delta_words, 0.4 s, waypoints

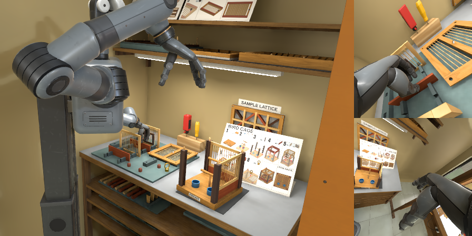R 21 147 875, 0 100 0, 98 0 21, 96, tips 17 -13 122, 29 106 123, 6 107 125, -18 107 121. L -176 670 1704, 3 100 4, -61 4 -79, 18, tips 17 -30 124, 25 -64 125, 6 -64 125, -13 -40 67. Camera 1588, 2 29 96, 100 -6 0

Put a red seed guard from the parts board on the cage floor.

R right 0t500500500i500500500m500500500r500500500 L down 22 tipaway 0 open 1t500500500i500500500m500500500r500500500
